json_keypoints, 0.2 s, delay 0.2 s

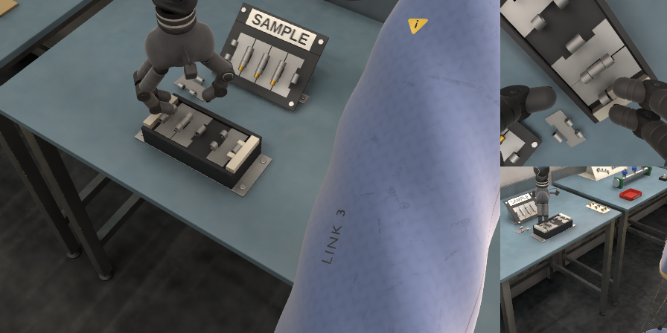R 809 72 86, 2 0 -100, -52 85 -1, 53, tips 0 -38 162, 15 37 163, -15 37 164. Camera 216 -222 776, 57 17 -81, 30 -95 1
{"arm": {"points": [806.8, 72.6, 206.2, 827.9, 41.3, 86.5, 789.6, 103.5, 85.8], "thumb": [0.0, -38.4, 162.5], "index": [15.2, 37.0, 163.4], "middle": [-15.2, 37.3, 163.8]}}

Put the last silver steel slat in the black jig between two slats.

{"arm": {"points": [830.7, 87.0, 206.5, 874.9, 79.8, 89.3, 803.5, 94.8, 84.3], "thumb": [0.0, -38.9, 162.3], "index": [15.2, 37.3, 163.5], "middle": [-15.2, 37.5, 163.7]}}
